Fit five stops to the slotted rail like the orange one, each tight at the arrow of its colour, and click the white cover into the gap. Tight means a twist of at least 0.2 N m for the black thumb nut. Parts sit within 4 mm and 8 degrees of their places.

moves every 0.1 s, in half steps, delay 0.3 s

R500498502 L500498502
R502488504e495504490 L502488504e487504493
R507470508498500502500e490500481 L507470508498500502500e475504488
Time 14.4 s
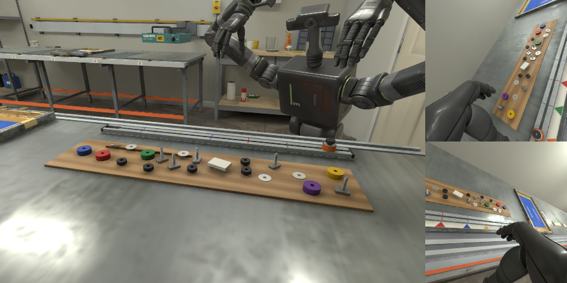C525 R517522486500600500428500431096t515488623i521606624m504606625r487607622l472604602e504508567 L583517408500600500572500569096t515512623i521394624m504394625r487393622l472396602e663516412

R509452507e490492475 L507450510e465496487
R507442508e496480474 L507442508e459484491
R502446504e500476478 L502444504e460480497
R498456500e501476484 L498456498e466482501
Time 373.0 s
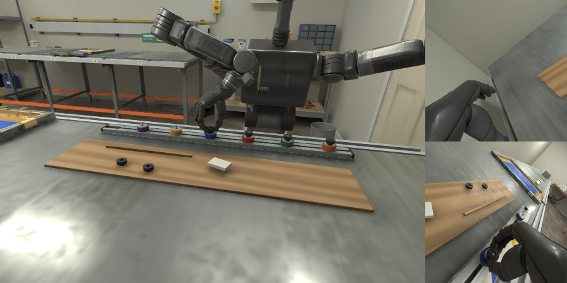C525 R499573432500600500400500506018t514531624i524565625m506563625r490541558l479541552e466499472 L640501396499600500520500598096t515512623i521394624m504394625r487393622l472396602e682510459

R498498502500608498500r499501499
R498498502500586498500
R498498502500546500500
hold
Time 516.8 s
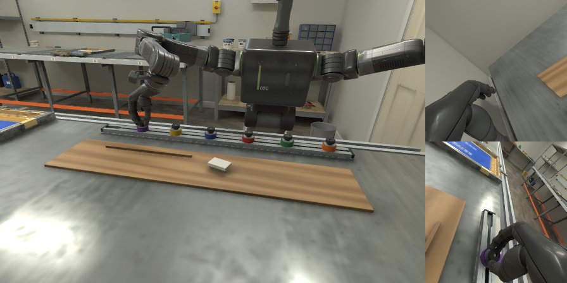C525 R441573444499600500424500565017t512530624i524560625m507563626r489543556l478542551e439514500 L640501396500600500520500598096t515512623i521394624m504394625r487393622l472396602e682509459

R500496500500568500500t508526491i498489497m499484493e516492473
R502498502500568500500t508527490i498489496m498482492
R502498502498570500500t509527490e509498483
R502498502498554498500t510526490i497489496
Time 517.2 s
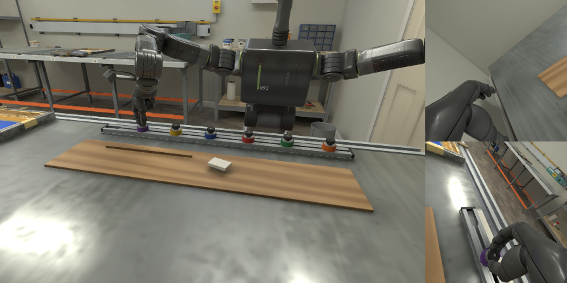C525 R441573444500600500465500593017t512530624i524561625m507564626r489543556l478542551e442511494 L640501396500600500520500598096t515512623i521394624m504394625r487393622l472396602e682509459

R502496502498528498500
Rt512526490
R502496502500502500500
hold
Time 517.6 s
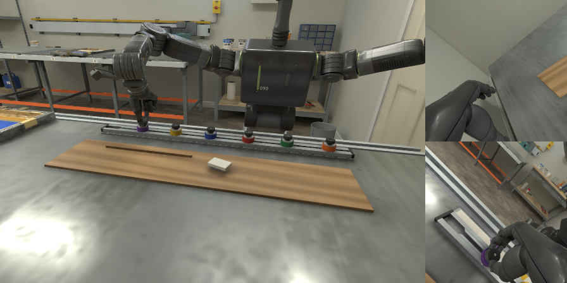C525 R440573444500600500505500600015t511531624i525560625m505563626r489543556l478542551e443511493 L640501396500600500520500598096t515512623i521394624m504394625r487393622l472396602e682509459

Rt510520494i497491497m501487495
R502496502500496500500t503507498i499497499m500496498
R502496502500492500500t500499500i500501500m499500500
R502498502498490500500t500499500m499501500
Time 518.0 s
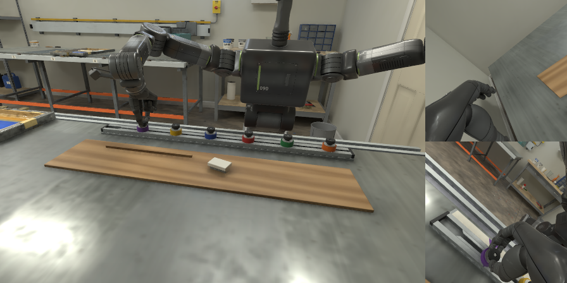C525 R440573444500600500507500600015t511531624i525560625m505563626r489543556l478542551e443511493 L640501396500600500520500598096t515512623i521394624m504394625r487393622l472396602e682509459

R502498502498490498500t500498500i500502500m500502500
R502498502500490498500t501498500i500502500m500502500
R502498502500484500500t501495500i500506500m500505500r500499501l500499501
R502498502500452502500t503496500i499507500m501504499r500499502
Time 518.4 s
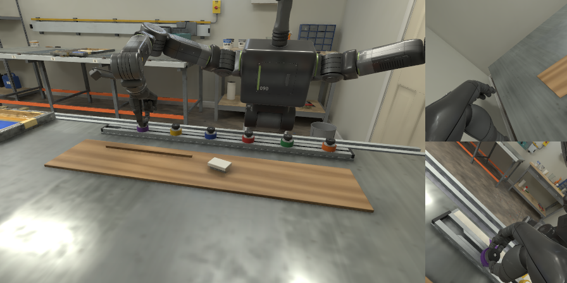C525 R441573444500600500502500600019t510529624i525562625m504565626r489543556l478542551e443511493 L640501396500600500520500598096t515512623i521394624m504394625r487393622l472396602e682509459

R500498502500416500500i498507500r500498506l501498505e497484518
R500498502500398500500t503499500i499502500r500499504l501499504
R500496502500396500500m501500500r500499507l501499506
R500496502500394500500
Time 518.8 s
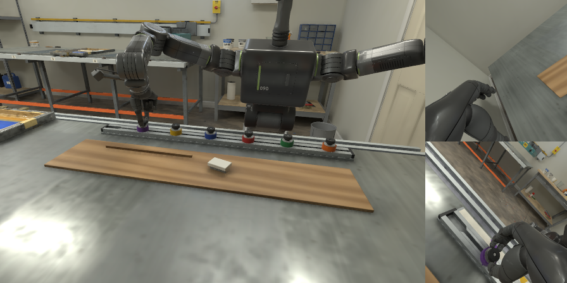C525 R441573444500600500477500597029t512525624i525569625m505569626r490542557l478541552e443510494 L640501396500600500520500598096t515512623i521394624m504394625r487393622l472396602e682509459

R498498502500394500500r500499503l501499504e477500560
R500500502498396500500r500500502l500500502
R502500504498394500500e466540581
R502500504500396500500r500500501e463568589
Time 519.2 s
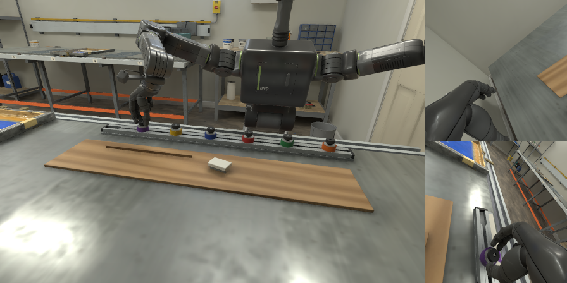C525 R441573444501600500417500556030t514524624i524570625m506570625r490541565l478539558e439509504 L640501396499600500520500598096t515512623i521394624m504394625r487393622l472396602e682509459

R498498502500394502500
R498498502498394502500
R500496502498402500500
R500496504498438500500
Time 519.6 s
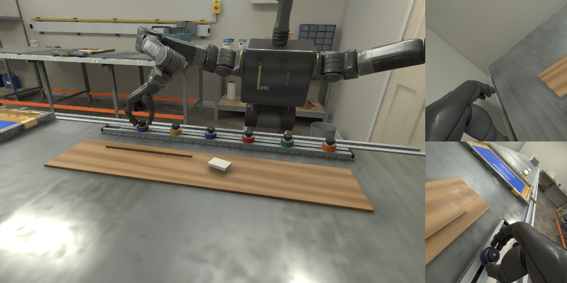C525 R441574444501600500401501485030t514524624i524570625m506570625r490541566l478539560e432520522 L640502396500600500520500598096t515512623i521394624m504394625r487393622l472396602e682509459

R500498502500474500500
R500498500
R500498500500500500500
hold
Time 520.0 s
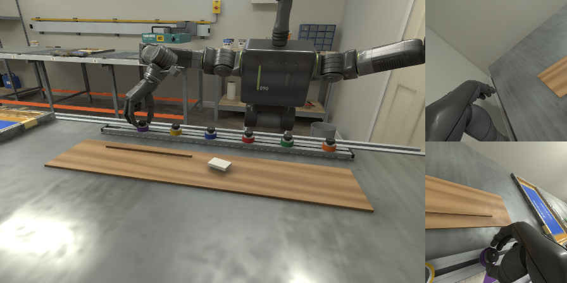C525 R441573444500600500424500435030t514524624i524570625m506570625r490540566l478539560e431529535 L640501397500600500520500598096t515512623i521394624m504394625r487393622l472396602e682509459

R502498504498504500500t501504500i500496500m500495500
R502498502500506500500
R504498500500508500500t500503501i500496500m500495500
R502498500500510500500t500503501i500496500m500495500
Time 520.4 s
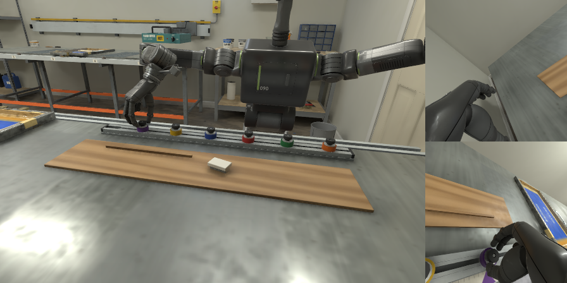C525 R441573444500600500425500434030t514524624i524569625m506570625r490540566l478539560e431529535 L640501396500600500520500598096t515512623i521394624m504394625r487393622l472396602e682509459

R502498502500512500500t500498500i500496500m500495500
R500498502500516500500i500496500m500500499
R500498502500530500500t501503499i499500500m500498499
R500498502500548500500t501514497i499496498m500494497r500500499l501500499
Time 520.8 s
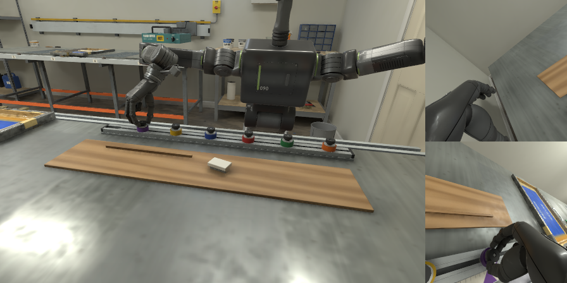C525 R441573444500600500421500439022t515527625i524564625m506564626r490540566l478539560e431527533 L640501396500600500520500598096t515512623i521394624m504394625r487393622l472396602e682509459

R502498502500562500500t502524493i498491497m500489496r500500497l501500497
R502498500500568500500t502522494
R500498500500568500500t504520494r500500497
R500498502502568500500t507522493i499492497m498486494r500500497l501501497
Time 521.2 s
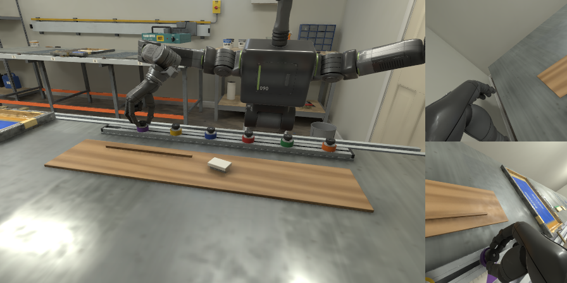C525 R441573444500600499408500461019t514528624i524562625m506563625r490540566l479539559e431522525 L640501396500600500520500598096t515512623i521394624m504394625r487393622l472396602e682509459

R500498504502568500500t509524492i499491497m498484493
R500498504500568500500t511527490i498491496m498482492r500500497
R498496504500560500500i497490496r500501497l500500498
R500496506500544500500t514526490l500500498
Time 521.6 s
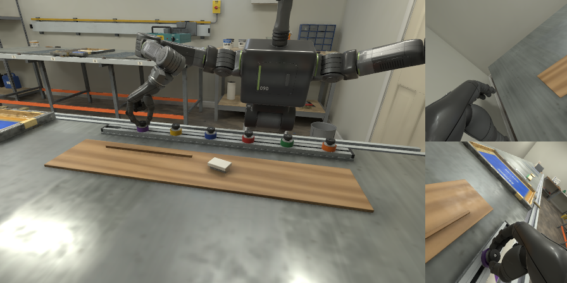C525 R441573443500600500400500508016t509531623i524560624m506564626r490540562l479540556e434517512 L640501396500600500520500598096t515512623i521394624m504394625r487393622l472396602e682509459

R500496506500530500500t515526490i497491497r500501497l500500498
R500496506500524498500e509492481
R500496504500498500500t516526490r500501498l500501499
hold
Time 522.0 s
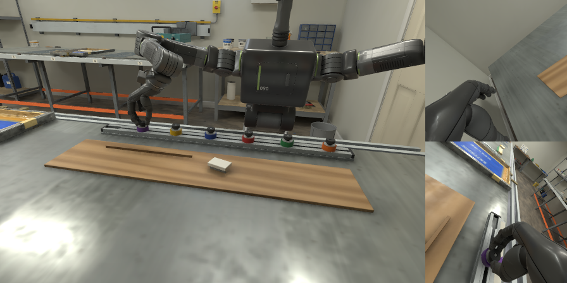C525 R441573443499600500410500543015t507532623i525559624m505564625r490541559l479540553e436516505 L640501396500600500520500598096t515512623i521394624m504394625r487393622l472396602e682509459

Rt517526490i497490496r500501499l500501499
hold
hold
Rt514523492i497491497m500485494
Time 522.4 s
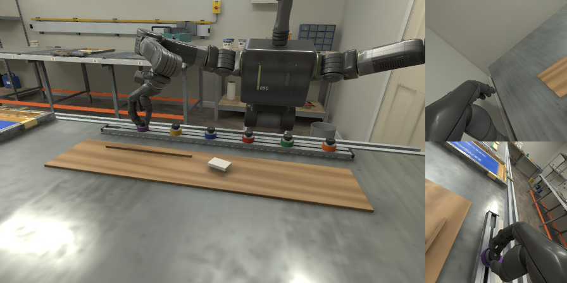C525 R441573443499600499410499543015t509531623i525560625m505564625r490542557l478541552e437515505 L640501396500600500520500598096t515512623i521394624m504394625r487393622l472396602e682509459

R500496502500502498500t506510498i499496499m500493498
R500494502t499500500i500501500m500501500
R500492504t500499500i500501500
R500490504t500499500i500502500m500501500
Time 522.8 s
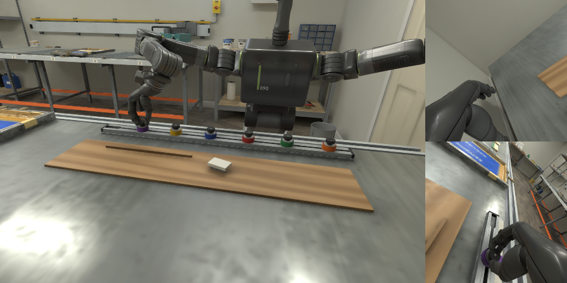C525 R441573443499600500410500544016t510531624i525560625m505564626r490542556l478541551e437515505 L640501396500600500520500598096t515512623i521394624m504394625r487393622l472396602e682509459

R500486502t501498500i500502500m500502500
R502470500t501496500i500504500m500504500r500500501l500500501
R508454493t503490500i500511500m500509499r500498503
R530454476t504486500i499515500m501513499r500498506l501498505e522464470
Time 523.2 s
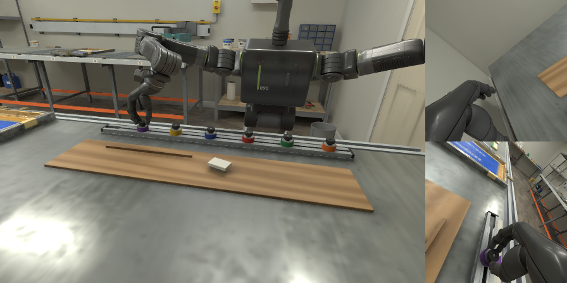C525 R441572443500600500410500544021t509528624i526563625m505566626r490542556l478541551e437515505 L640501396500600500520500598096t515512623i521394624m504394625r487393622l472396602e682509459

R555466454t504483500i499518500m501517499r500499504l500499503e540446445
R571480438t502483500i499518500m501518500r500500503l501497504e552448426
R579490432t501486500i499514500m501513500r500500502l501498503e556466419
R581498432e560482415
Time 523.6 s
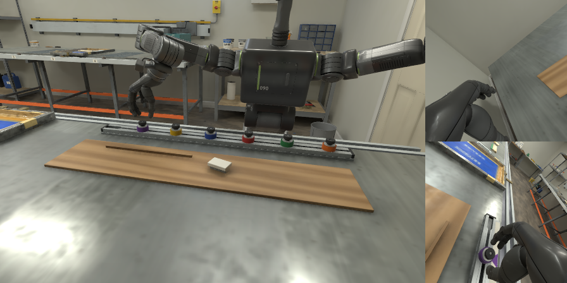C525 R447564438500600500410500544049t513515624i525578625m506580625r490540561l479540555e441508500 L640501396500600500520500598096t515512623i521394624m504394625r487393622l472396602e682509459

R581498432t501496500r500500502e570480416
R581498432r500500502l500501501e578476422
R583496429r500500502
R581496432r500500502l500501501
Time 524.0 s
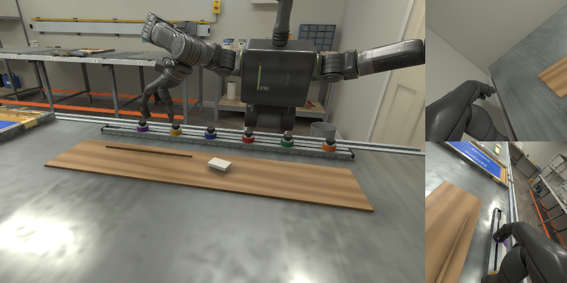C525 R463563424500600500410500544076t515501624i524592625m507593625r490540563l479538558e453502483 L640502396500600500520500598096t515512623i521394624m504394625r487393622l472396602e682509459

R581498432l500500501
R581498430l500500501
R581498430
R581498432
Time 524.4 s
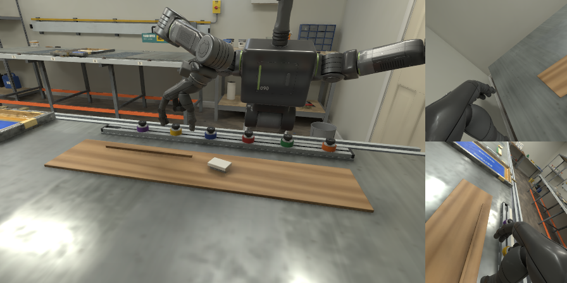C525 R480563409500600500410500544077t515501624i524592625m507593625r490540566l479539559e470502468 L640502396500600500520500598096t515512623i521394624m504394625r487393622l472396602e682509459

R579500434
R571508438
R556518450
R534528469e560552473
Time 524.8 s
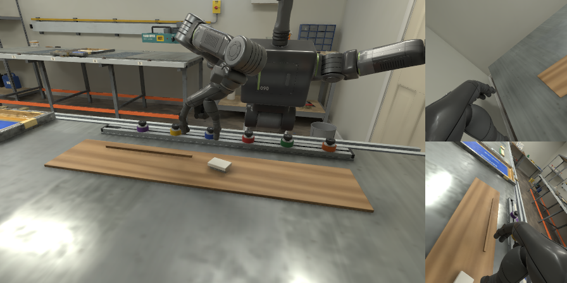C525 R497563395500600500410500544077t515501624i524592625m507593625r490540566l479539559e490507456 L640501396500600500520500598096t515512623i521394624m504394625r487393622l472396602e682509459

R513530489e523540484
R500520500
R498504502
hold
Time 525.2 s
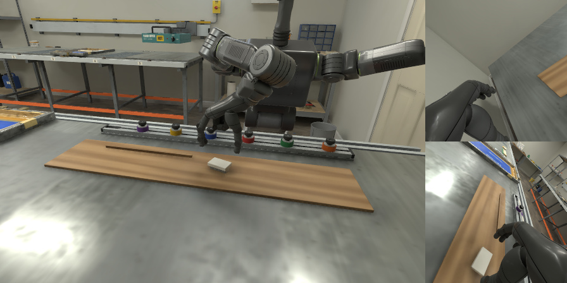C525 R505569387500600500410500544077t515501624i524592625m507593625r490540566l479539559e503516451 L640502396499600500520500598096t515512623i521394624m504394625r487393622l472396602e682509459

hold
R498498502500502500500
hold
hold
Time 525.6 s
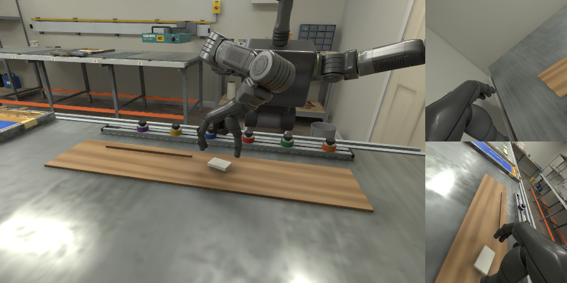C525 R505569387500600500410500544077t515501624i524592625m507593625r490540566l479539559e503517451 L640501396499600500520500598096t515512623i521394624m504394625r487393622l472396602e682509459

hold
hold
hold
R498498506
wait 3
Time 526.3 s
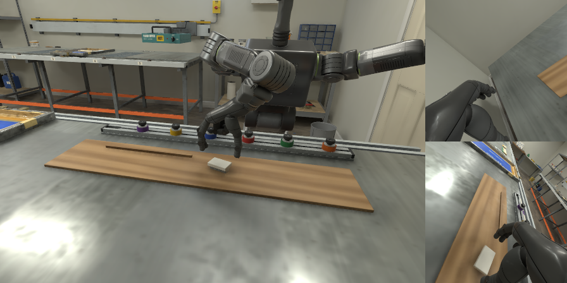C525 R505569387500600500411500545077t515501624i524592625m507593625r490540566l479539559e503517450 L640501396499600500520500598096t515512623i521394624m504394625r487393622l472396602e682509459

R498518502500498500500t500504500i500496500m500497500
R500540502t500506500i500494500m500495500
R500548504t500506500i500494500m500495500
R498542504t500506500i500494500m500495500
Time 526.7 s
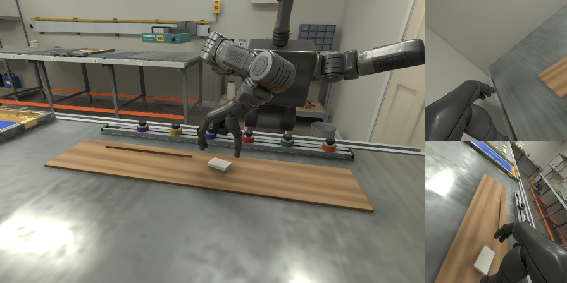C525 R505570387500600500411500545076t515501624i524592625m507593625r490540566l479539559e503517450 L640501396499600500520500598096t515512623i521394624m504394625r487393622l472396602e682509459

R498524504t500505500i500494500m500495500
Rt500505500i500494500m500495500
Rt500505500i500495500m500495500
Rt500505500i500495500m500495500
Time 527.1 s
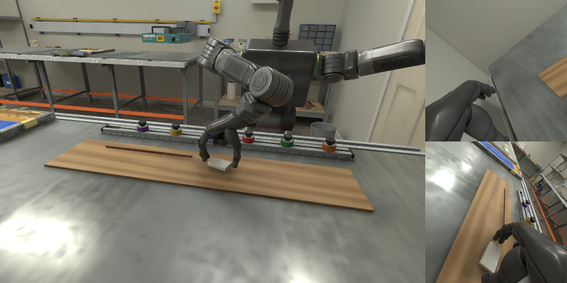C525 R505579387500600500410500544062t515508624i524584625m507587625r490540566l479539559e502522450 L640502396499600500520500598096t515512623i521394624m504394625r487393622l472396602e682509459

Rt500504500i500495500m500495500
Rt500499500i500501500m500495500
Ri500501500m500495500
Rt500502500i500499500m500499500
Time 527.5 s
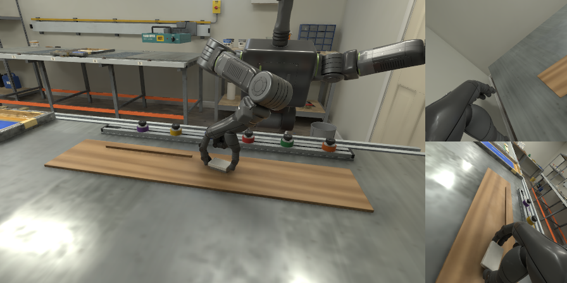C525 R506579387500600500410500544052t515512624i524579625m506580625r490540566l479539559e502522450 L640501396499600500520500598096t515512623i521394624m504394625r487393622l472396602e682509459

Rt500508500i499496500m500499500r500500499l500500499
Rt500513499i499494499m500498499r500500497l501500497
Rm500496499
Rt501511499i500494500m500495499r500500497l501501497
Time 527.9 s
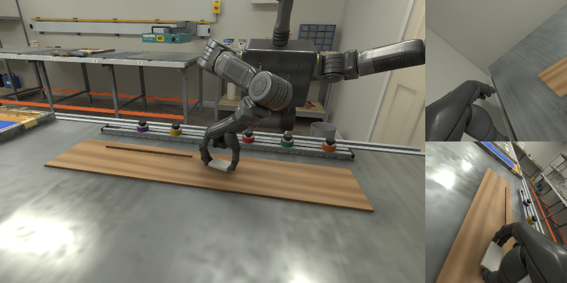C525 R506579387500600500410500544051t515512624i524579625m506578625r490540566l479539559e502522450 L640501396499600500520500598096t515512623i521394624m504394625r487393622l472396602e682509459

Ri500494500m500494499r500500497l501500497
R498484502
R498462502r500500497l500500498
R498442502
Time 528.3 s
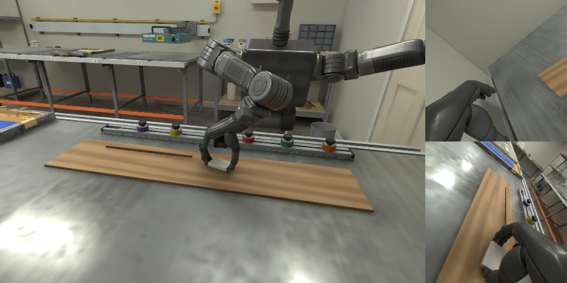C525 R506579387500600500410500544050t515513624i524578626m507578625r491540562l479539555e502522450 L640501396499600500520500598096t515512623i521394624m504394625r487393622l472396602e682509459

R498434504r499500497l500501498
R487436513500498500500
R466444527500496500500
R439460541500496500500r500501498l500501499
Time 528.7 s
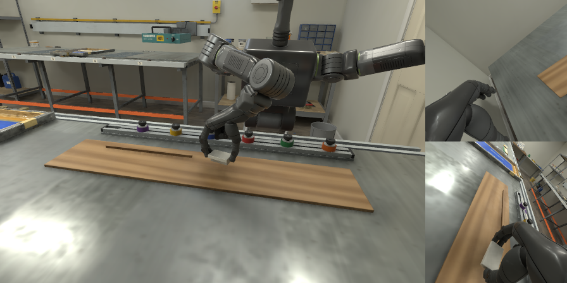C525 R505570387500600500410500544050t515513624i524578626m507578625r490540559l479540553e503517451 L640501396499600500520500598096t515512623i521394624m504394625r487393622l472396602e682509459

R418478554500494500500
R407492563500492500500e396456552
R403496568500490498500r500502499l500501499e398460562
R405498567502492498500e407472565
